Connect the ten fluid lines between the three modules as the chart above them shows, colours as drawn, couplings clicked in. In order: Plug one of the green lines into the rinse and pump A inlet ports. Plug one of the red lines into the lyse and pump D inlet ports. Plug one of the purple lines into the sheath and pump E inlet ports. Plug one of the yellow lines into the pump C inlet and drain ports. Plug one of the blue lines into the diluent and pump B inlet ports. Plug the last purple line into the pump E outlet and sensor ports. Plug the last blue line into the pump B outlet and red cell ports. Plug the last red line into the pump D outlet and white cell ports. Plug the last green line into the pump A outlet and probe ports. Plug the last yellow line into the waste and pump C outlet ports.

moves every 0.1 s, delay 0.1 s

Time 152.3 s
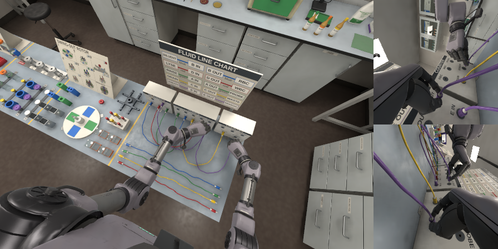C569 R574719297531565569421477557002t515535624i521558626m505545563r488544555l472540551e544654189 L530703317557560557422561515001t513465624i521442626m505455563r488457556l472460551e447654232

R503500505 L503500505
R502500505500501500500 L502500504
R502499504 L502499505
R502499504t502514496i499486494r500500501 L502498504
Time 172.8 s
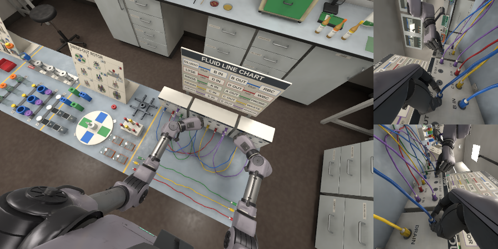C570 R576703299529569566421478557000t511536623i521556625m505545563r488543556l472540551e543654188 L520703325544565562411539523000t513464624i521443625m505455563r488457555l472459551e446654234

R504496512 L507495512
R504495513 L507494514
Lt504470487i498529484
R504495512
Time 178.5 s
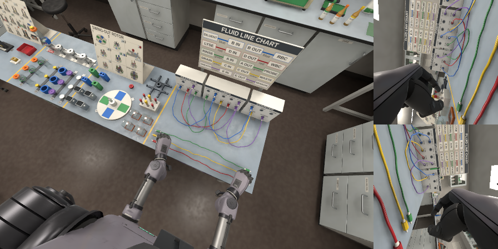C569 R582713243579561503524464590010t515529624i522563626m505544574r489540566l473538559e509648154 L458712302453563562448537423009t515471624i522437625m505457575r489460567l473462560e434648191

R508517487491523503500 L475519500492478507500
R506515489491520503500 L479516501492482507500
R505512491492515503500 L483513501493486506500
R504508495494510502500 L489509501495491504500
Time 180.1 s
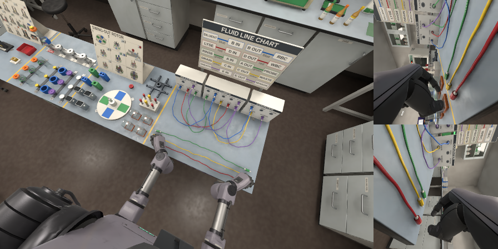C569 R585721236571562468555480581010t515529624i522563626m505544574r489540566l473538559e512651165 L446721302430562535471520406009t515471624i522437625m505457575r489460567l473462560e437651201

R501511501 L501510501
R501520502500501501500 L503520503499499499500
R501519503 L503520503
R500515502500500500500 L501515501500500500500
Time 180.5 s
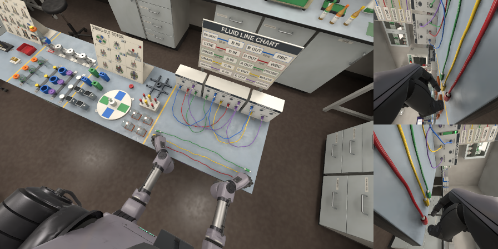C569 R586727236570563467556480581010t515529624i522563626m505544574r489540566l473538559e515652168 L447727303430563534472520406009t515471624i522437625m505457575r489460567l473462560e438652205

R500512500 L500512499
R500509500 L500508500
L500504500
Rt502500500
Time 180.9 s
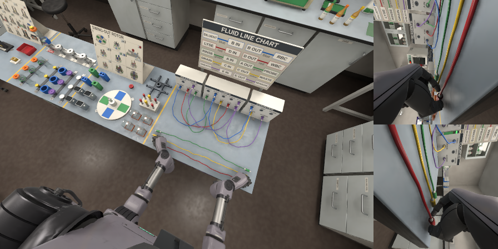C569 R586730236571562467555480581009t513529624i522563626m505544574r489540566l473538559e516653170 L447730303430563534472520406009t513470624i522437625m505457575r489460567l473462560e439653207

hold
Rt503501500i500498500 Lt502499500i500501500
Rt502505500i499495500 Lt502496500i500505500
hold
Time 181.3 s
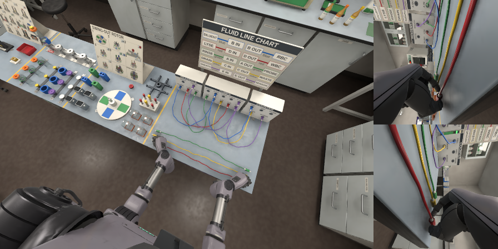C569 R586730236571562467555480581009t513529624i522563626m505544574r489540566l473538559e516653170 L447730303430563534472520406008t513470624i522437626m505457575r489460567l473462560e439653207

R499502499i500494499 Li500505500
Rt501504500i499493499 L499502499t501497501i499506500
Rt501504500 Lt501497500i500507499
Rt501500500i500497499 Lt501500500i500504499l500500499
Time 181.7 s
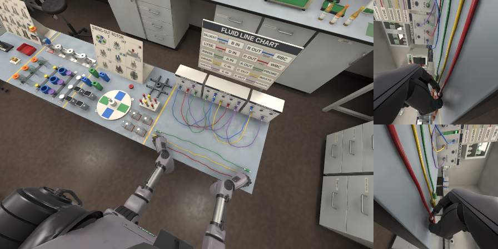C569 R586730237571562467555479581003t514534624i522560627m505544574r489540566l473538559e516653170 L447730303430563534472520406003t514467625i521441627m505457575r489460567l473462560e439653207

Rt501505498i499492497m500500499r500500499 Lt501494498i499508497m500500498r500500498
Rt502511496i499487495m500500497r500500497l500500497 Lt502489496i499513495m500500497r500500497l500500497
Rt502513496i499484494 Lt502486495i499516493m500500497r500500497
Rm500500497r500500497 Lm500500497r500500497l500500497
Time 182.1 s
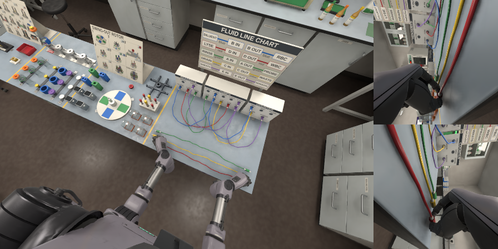C569 R586730237571562467555479581001t514536623i522560626m505544572r489540563l473538557e516653170 L447730303430563535472520406001t514465624i521441626m505456572r489460564l473462558e439653207

Ri499484494m500500497r500500497l500500498 Lt502487496i498517493m500500497r500500497l500500498
Rm500500497l500500498 Li499516494m500500497r500500497l500500498
Rm500500497r500500497l500500498 Lm500500497r500500497l500500498
hold
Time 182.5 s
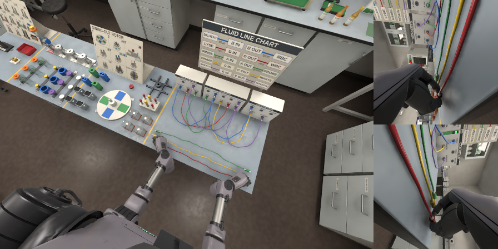C569 R586730237571562467555479581001t514536624i522560626m505544569r489540561l473538555e516653170 L447730303430563535472520406001t513465623i521442626m505456569r489460561l473462555e439653207

R498500498500499501500t503514495i498480492m500500497r500501497l500501498 L499499497500501499500t504484495i498519492m500500497r500499497l500499498
R498488496505492499500t504524490i498472486m500500497 L498483496505507496500t506475490i498528486m500500497l500499498
R498474495509484497500t505527488i498470484m500500497l500501498 L498463495510514493500m500500497r500499498
R497466495510479495500t506525489i498473486m500501498r500501499 L502454494511518492500t506478491i498523489m500499497r500499498l500499498
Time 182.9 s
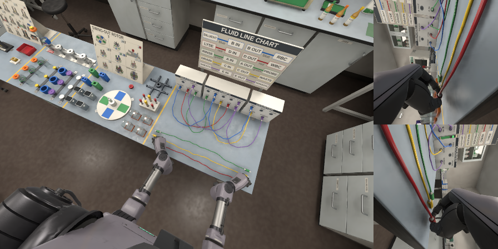C569 R585725236575563480545473585000t511536623i521557625m505544565r488541557l473539552e513651162 L447723302438564545464528411000t512465624i521443625m505456565r488459557l473462553e434651199

R498465498509477495500t508528487i498471484m500501498l500501499 L509455497511520492500t507475490i498526487
R498466503507476495500r500501499l500501499 L522460501510522491500t507472488i498528485r500499499
R497469507505476495500 L533469501508522491500t508471487i498530484r500499499l500499499
R496473514504476496500 L541478504506523492500
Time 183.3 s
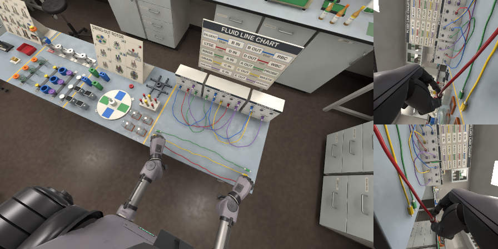C569 R584713238580559508518463591000t510537623i521557625m505545563r488542557l472540551e512647150 L454708302459563566447543427000t512464624i521443625m505455563r488458556l472461551e428647189

R495477520503474496500 L547483505504525492500r500499500
R493482525501473497500t511527488r500501499 L551486505503527492500
R492485530500472498500 L552487506503527493500
R493485532498473498500 L551488505503527494500
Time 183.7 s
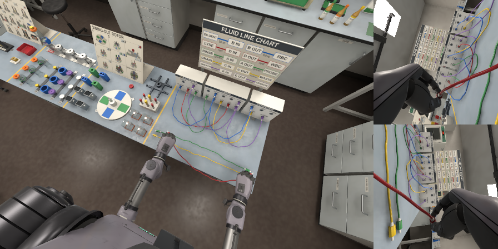C569 R581704248574555539482461590000t510537623i521557625m505545563r488543556l472540551e516646143 L476702304492562578430553451000t512464623i521443626m505455563r488457556l472460551e429646188

R493487533497474498500 L548489505502527495500
R491489534496474498500 L546490506501527496500
R493487536495475498500 L548491506500526496500
R492486539493476499500 L548491506500526497500
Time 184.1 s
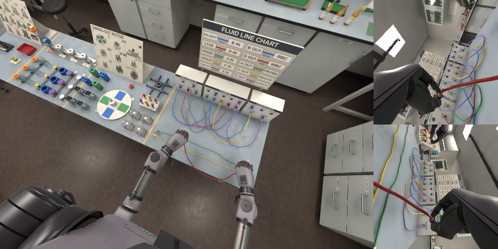C569 R577699264555556563445468577000t511537623i521557625m505545563r488543555l472540551e528650149 L500697306529559575421559484000t512464623i521443626m505455563r488457556l472460551e433651199

R490486541491477500500 L546490507500525498500
R492487537491481500500 L539491507499522498500
R493488532492485501500 L532493505499518499500t510471487
R494492523495490501500t512527488 L521495503500512499500
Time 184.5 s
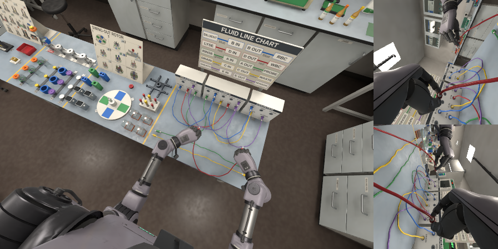C569 R573694279538563568426476563000t511537623i521557625m505545563r488543555l472540551e533654161 L516694307550559563421560507000t512464623i521443626m505455563r488457556l472460551e438653209

R497495513497494501500 L513497502499507499500
R498498506498497501500t511525489i498473486 L506499500499504500500t509478491i498523489
Rt509517494i498481492m500500499l500501499 Lt508486495i499515494m500499499r500500499
Rt508512496i499485494 L501500500i499514494
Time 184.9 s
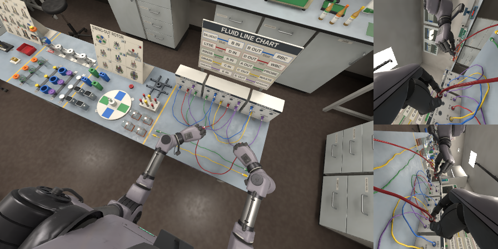C569 R572692284532566568422478558001t514536624i521558626m505545563r488543555l472540551e536655170 L521693307556559558422561514001t514465624i521443626m505455563r488457556l472460551e442654215

Lt506486495
Rt504513496 Lt504485495
Rt502514495i499485494m500500501 B505498500
B515495500
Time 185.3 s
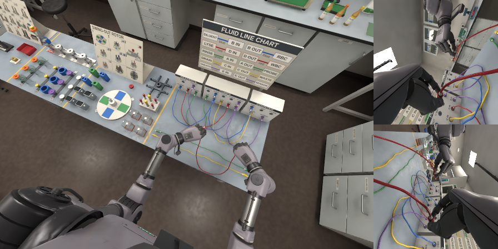C569 R572692284532566568422478558002t518534624i521558626m505545562r488543555l472541550e536655170 L521693307556559558422561514002t517466624i521442626m505454562r488457555l472460551e442654215

B528490500
Rt501515495 L501499502t502485495r500500501 B541486500
B550483500
B557480500
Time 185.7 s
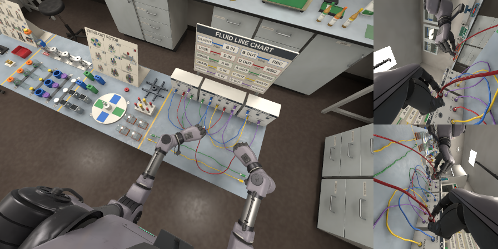C569 R572692284532566568422478558002t516534624i521558626m505545563r488543555l472541550e536655170 L521693307556559558422561514002t516466624i521442626m505454562r488457556l472460551e442654215

B560479500
B558480500
B554481500
B549483500
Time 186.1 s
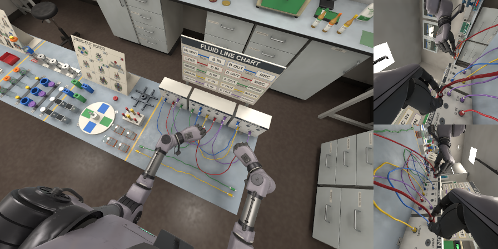C569 R572692284532566568422478558002t516534624i521558626m505545563r488543555l472541550e534655168 L521693307556559558422561514002t516466624i521442626m505454562r488457556l472460551e440654213

B539486500
Rt502514495i499486494 B527491500
B513496500
Lt502486495
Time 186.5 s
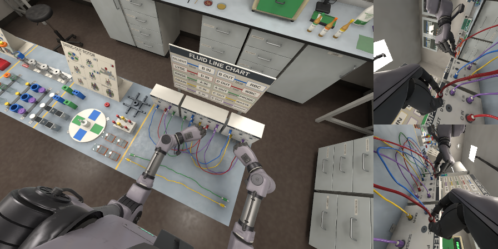C569 R572692284532566568422478558002t515534624i521558625m505545563r488543555l472541550e535655169 L521693308556559558422561514002t516466624i521442626m505454562r488457556l472460551e441654215

hold
hold
hold
hold
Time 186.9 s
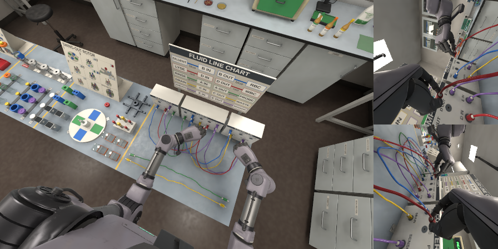C569 R572692284532566568422478558002t515534624i521558625m505545563r488543555l472541550e536655170 L521693307556559558422561514002t515466624i521442626m505454562r488457556l472460551e442654215

R503512509500498500500 L508512506501502500500
R505524517499496501500 L515523512501504499500
R508523521 L516523517501504499500
R506515517499498500500t502517494i498484493l500499501 L511516515t503482494i499517493m500501501
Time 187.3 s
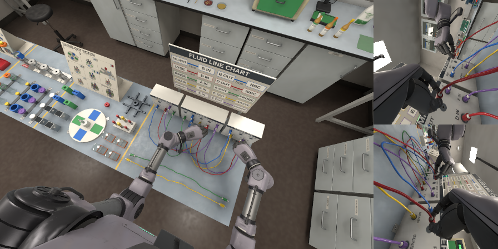C569 R574700290529567568420477556002t515534624i521558625m505545563r488543555l472541550e540655177 L526700312559558557423561518002t515466624i521443626m505454562r488457556l472460551e443655225

R504510512t503520493i499481492 L507510511500501500500t503479492i498520491
R504506510500499500500t503518494i499483493 L505505509t503481493i498518492
R503504506t504514496i499487495 L503503506t504486496i499514495
R502502504 L502503504
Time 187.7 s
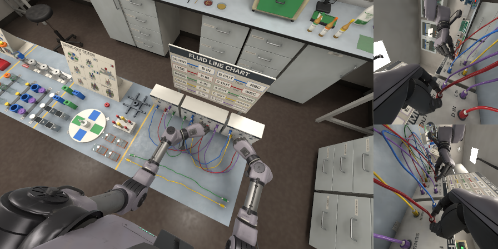C569 R576703294528567569419478555001t513535624i521558625m505545563r488543555l472540551e543655181 L528703315559557556423561518001t513465623i521443626m505455563r488457556l472460551e445654231

R501501503 L502501504
R501501503 L501501503
L501501501
R500500501
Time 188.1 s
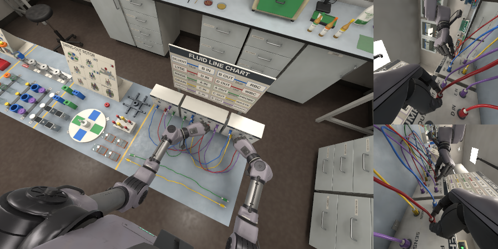C569 R576703295528567569419478555001t514535624i521558625m505545563r488543555l472540551e544654183 L529703317559558556423561518001t514465624i521442626m505455563r488457556l472460551e446654233

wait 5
R499500499 L499500499
hold
hold
hold
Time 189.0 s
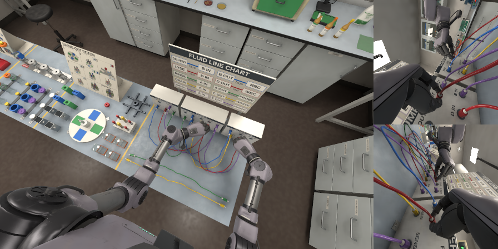C569 R576703295528567569419478555001t514535624i521558625m505545563r488543555l472540551e543654183 L529703316559558556423561518001t514465624i521442626m505455563r488457556l472460551e446654233

R501500503500502500500 L501500503499498500500
R502500505500504500500 L502500505498497501500
R502500506 L503499505
R503500505 L503499504
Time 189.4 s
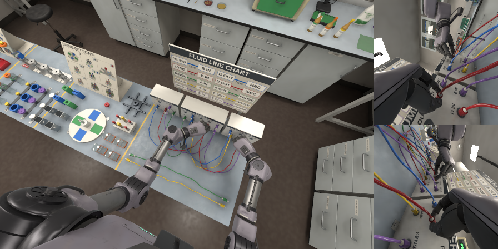C569 R577703296530567568421478558001t514535624i521558625m505545563r488543555l472540551e542654185 L530703318557559557422561515001t514465624i521442626m505455563r488457556l472460551e447654233

R503500504 L503500505
R502499504 L502499505
R501499503 L501499504
R501499504 L501499504t504482494i499517493
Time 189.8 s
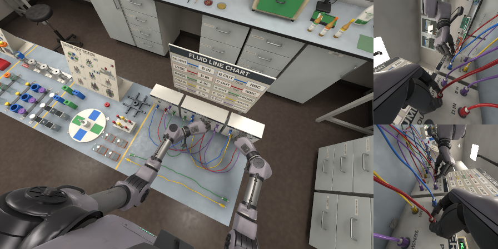C569 R577703298530567567421478558001t514535624i521558625m505545563r488543555l472540551e543654186 L530703319557559557422561515002t514465624i521442626m505455563r488457556l472460551e447654234

Rt504517494i499484494 L502499504t504479492i498520491
R502499503t504520492i498481492 L502499503500499500500t504476490i498523489
R502499503t504523491i498478490 L502499503t505474489i498526487
Rt505526489i498475488 Lt506471487i498528485
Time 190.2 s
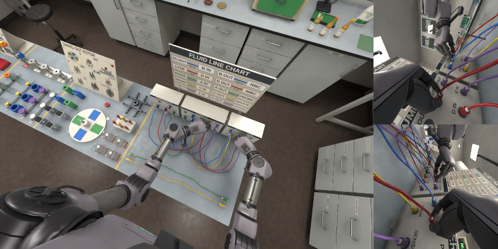C569 R578703298530567567421478558001t514535624i521558626m505545563r488543555l472540551e543654187 L531703320557559557422561515001t514465624i521443626m505455563r488457556l472460551e448654235

Rt506528488i498473486 Lt507471486i498529484
Rt507529487i498472485
hold
hold
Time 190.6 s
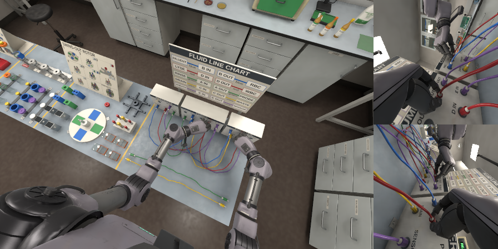C570 R578703298530567567421478558000t513536624i521557625m505545563r488543555l472540551e543654187 L531703320557559557422561514000t513464623i521443626m505455563r488457556l472460551e448654235

R501499505 L501499504
R502499506 L502499506
R503498507 L503498507
R503498508 L503497508
